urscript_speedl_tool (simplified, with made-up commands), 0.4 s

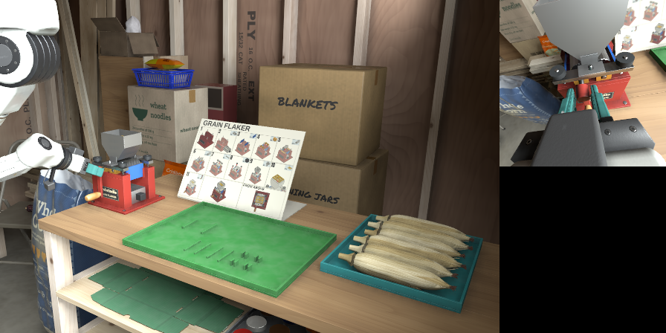R -496 415 1389, 45 49 75, 85 1 -52, 30. Base. Camera 544, 0 27 96, 100 -2 0

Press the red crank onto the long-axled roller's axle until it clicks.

speedl(in_tool([0.002, 0.001, -0.020, 0.00, 0.00, 0.00]), a=5)
rq_move(162)
set_base([0.000, 0.000, 0.000])
